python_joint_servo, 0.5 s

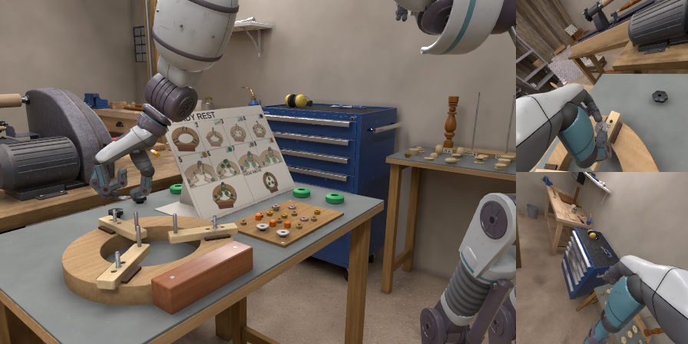R joints 113 22 -60 113 67 -115 78, 599 53 573, 0 0 -100, 100 0 0, 119, tips 21 -14 152, 30 130 154, 6 130 155. L joints 65 128 -115 104 36 -29 126, -30 915 101, 1 -1 -100, 18 -98 1, 11, tips 24 -35 133, 26 -77 135, 9 -55 81. Torso joints 517. Base. Camera -887 663 373, 97 -5 -24, -5 -100 0
right.servo_j([1.965, 0.376, -1.050, 1.970, 1.163, -2.010, 1.363])
right.gripper.move(0.119)
right.move_thumb(0.021, -0.014, 0.152)
right.move_index(0.030, 0.130, 0.154)
right.move_middle(0.006, 0.130, 0.155)
left.servo_j([1.134, 2.240, -2.009, 1.811, 0.637, -0.506, 2.199])
left.gripper.move(0.011)
left.move_thumb(0.024, -0.035, 0.133)
left.move_index(0.026, -0.077, 0.135)
left.move_middle(0.009, -0.055, 0.081)
torso.move(0.517)
base.move(0.000, 0.000, 0.000)

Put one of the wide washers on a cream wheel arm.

left.servo_j([1.159, 2.199, -2.047, 1.732, 0.636, -0.471, 2.198])
left.gripper.move(0.007)
left.move_thumb(0.024, -0.037, 0.132)
left.move_index(0.027, -0.075, 0.134)
left.move_middle(0.009, -0.054, 0.082)
